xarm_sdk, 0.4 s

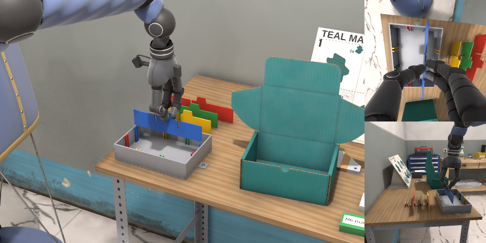R 645 31 123, 0 9 -100, 16 98 9, 0, tips 0 -10 176, 15 9 178, -15 9 178. Camera 1142 -1302 924, -28 82 -50, 95 31 -2
arm.set_servo_cartesian([645.3, 31.1, 123.4, 175.0, -0.9, 170.9])
arm.set_gripper_position(0)
arm.move_thumb(0.0, -10.3, 176.1)
arm.move_index(15.2, 9.3, 178.0)
arm.move_middle(-15.2, 9.3, 177.6)

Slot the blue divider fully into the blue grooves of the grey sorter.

arm.set_servo_cartesian([645.2, 31.5, 116.2, 175.0, -0.9, 170.9])
arm.move_thumb(0.0, 7.2, 167.2)
arm.move_index(15.2, -5.4, 171.8)
arm.move_middle(-15.2, -4.5, 171.7)
